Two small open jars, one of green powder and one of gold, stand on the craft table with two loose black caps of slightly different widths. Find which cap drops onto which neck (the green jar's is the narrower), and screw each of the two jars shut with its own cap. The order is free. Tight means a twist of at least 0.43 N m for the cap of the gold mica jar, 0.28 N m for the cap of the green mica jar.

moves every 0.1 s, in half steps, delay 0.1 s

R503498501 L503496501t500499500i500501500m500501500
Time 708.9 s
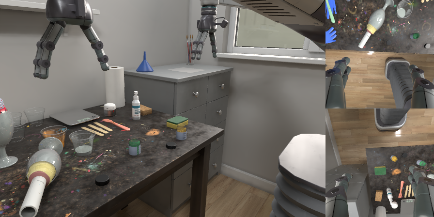C517 R549515493500600500436500423126t500425646i512574647m488574647e642469505 L459515380500600500564500577126t500575645i512426647m488426647e499471295

R503502498496504498500t500506500i500494500m500494500 L503502501500490500500t500494500i500506500m500506500
R502508496492510491500t500512500i500489500m500489500 L504510502500476500500t500488500i500512500m500512500
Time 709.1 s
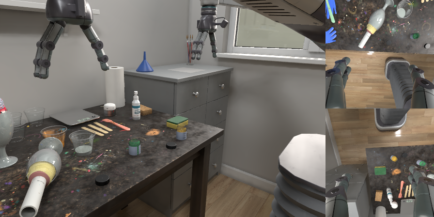C517 R549515493501600499435500424126t500426646i512572647m488572647e641469505 L459515380500600500562500578126t500573646i512428647m488428647e499471295

R501522495481520481500t500511500i500489500m500489500 L504522507500452500500t500488500i500511500m500511500
R500534493469532472500t500509499i500490499m500490499 L505536511500426500500t500490500i500511500m500511500
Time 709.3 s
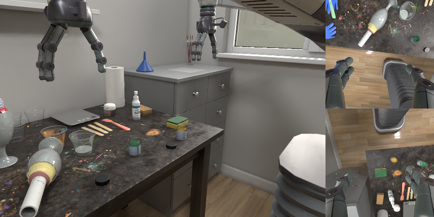C517 R549517492507600493431500428111t500435646i512563647m488563647e638470505 L460517380500600500549500587110t500564646i512437647m488437647e499472295

R500544493461540467500t500507500i500489500m500489500 L507546515500408500500t500493500i500511500m500511500
R502546492457542468500t500506500i500489500m500489500 L508548516500402500500t500495500i500511500m500511500e494504513
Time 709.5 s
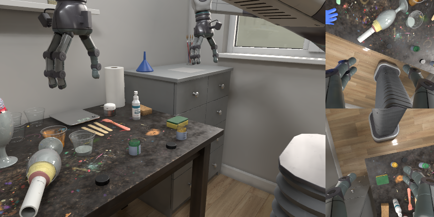C517 R549520491514597482423499436103t500439646i512559647m488559647e636472505 L460521381500600500527500596102t500560646i512441647m488441647e499473296

R504548491455542471500t500506500i500488500m500488500 L508546516500398500500t500495500i500511500m500511500e495498515
R505548490452544475500t500506500i500489500m500489500 L509546515500396500500t500494500i500511500m500511500e493502516
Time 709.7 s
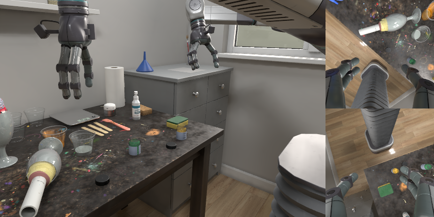C517 R549527489522589459412500452090t500443646i512551647m488551647e631481505 L460528384500600500481500598090t500556646i512450647m488450647e498473297

R505548490453546480500t500507500i500489500m500489500 L509548515498396501500t500493500i500511500m500511500e493502519
R508552490454548486500t500508500i500489500m500489500 L508550516498394501500t500492500i500511500m500511500
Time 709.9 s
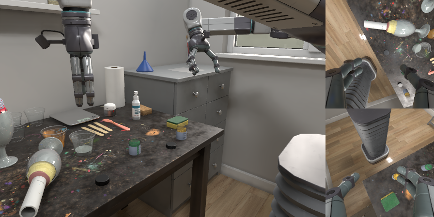C517 R549530488521581446407500463082t500446646i512546647m488546647e630484506 L461532385500600500455500589082t500554646i512454647m488454647e498473297

R507550489463554492500t500509500i500495500m500495500 L508550516501396502500t500491500i500512500m500512500
R511550487473562498500t500509500i500495500m500495500 L507550515501394502500t500491500i500505500m500505500
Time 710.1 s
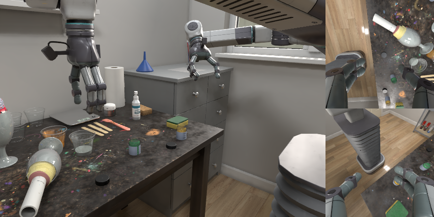C517 R549536487514570430402500481071t500451646i512539647m488539647e633491507 L461538387500600499425501566071t500549646i512461647m488461647e497474299

R511546484480566502500t500509500 L508548514500396500500t500491500i500505500m500505500e491506524
R511546484485568502500t500499500i500499500m500499500 L507548515500398500500t500491500e488514523
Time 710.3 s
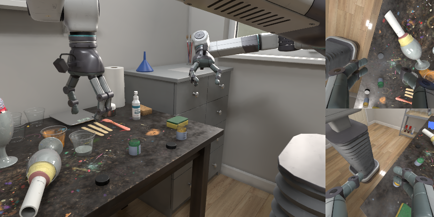C517 R550541485497564423400500504064t500456646i512538647m488538647e642497509 L462543388500600500406500534061t500543646i512465647m488465647e496475300

R509548483486570504500t500507499i500492499m500492499e605504504 L508550516500396500500t500500499i500502500m500502500e488520523
R507548481488572507500t500503500i500499500m500499500e602470499 L505552516500394500500t500492498i500509498m500509498e489518525
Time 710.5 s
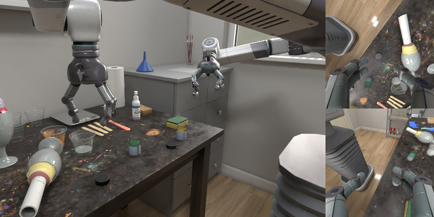C517 R550546483478560423404500528062t500458646i512537647m488537647e653501511 L462549390500600500400500498055t500538646i512467647m488467647e495476302

R509550480489572509500t500506499i500496499m500496499e596464493 L504552514501396502500t500497500i500501500m500501500e491510527
R509550480489570509500t500502500i500503500m500503500e584486489 L506554513501400502500t500495500
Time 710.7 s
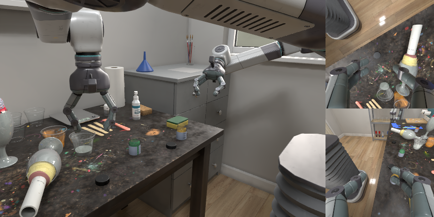C517 R550553481452555431418500557054t500462646i512534646m488534646e669496510 L463556392500600499412500452047t500535645i512471646m488471646e494478305

R508550479492570510500t500501500e581512484 L507558515500410500500
R508548479493570511500 L505568516500422500500e487536529
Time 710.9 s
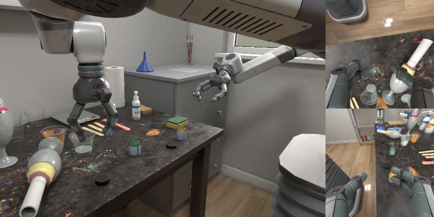C517 R550557480439552440430500572054t500463645i512534646m488534646e674496509 L463560393500600500427500431048t500534645i512469647m488469647e494479306

R506538482495558510500 L504558514501442502500
R504524491499536505500 L503538505500468500500
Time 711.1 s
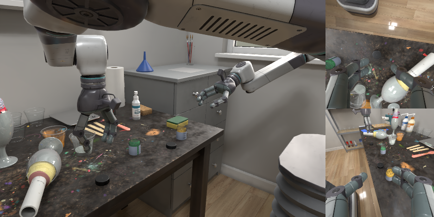C517 R551563478422547459453500589055t500463645i512536646m488536646e685501506 L464570395500600499451499413048t500534645i512468647m488468647e492484310

R500510493500520504500 L502516503503484501500
R503508493499516503500 L503514501500488500500
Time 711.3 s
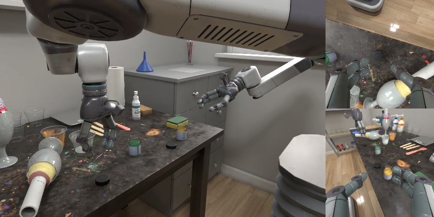C517 R550564478419546464459500591056t500463645i512536646m488536646e686502506 L464571396500600499456500410048t500534645i512468647m488468647e492484310

R503510493499516503500 L503514501500488500500
R502508492499516503500 L502514503500488500500
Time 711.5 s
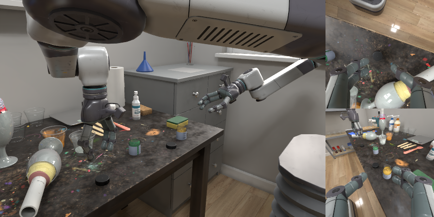C517 R551566477416545470466500594056t500463645i512536646m488536646e689506504 L464573396500600500461500408048t500534645i512468647m488468647e492485311

R503510493499516503500 L504516502500488500500
R502510492499514503500 L504514502500488500500
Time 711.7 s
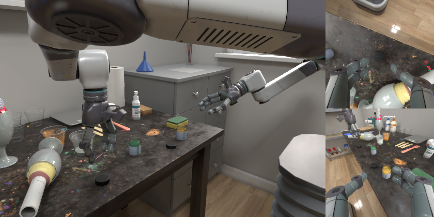C517 R551567477414544474471500596056t500463645i512536646m488536646e690509503 L464575397500600499465500406048t500534645i512468647m488468647e491486312

R503510493499516503500 L503514501501488502500
R502512492500518504500 L501512502501490502500
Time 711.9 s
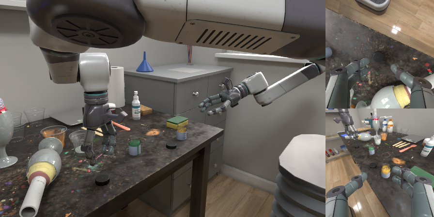C517 R551568476413544478475500597056t500463645i512536646m488536646e691511502 L464577397500600500468500405048t500534645i512468647m488468647e491486312

R500514493500520504500e514564473 L501510502500492500500
R500516493500520504500 L501508502500494500500
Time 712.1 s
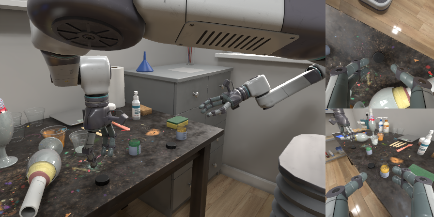C517 R550570476411542485483500599056t500463645i512536646m488536646e694520499 L464579397500600500472500404048t500534645i512468647m488468647e491487313

R502518492500522504500 L503506501500494500500
R500520493499522505500 L503508501500492500500
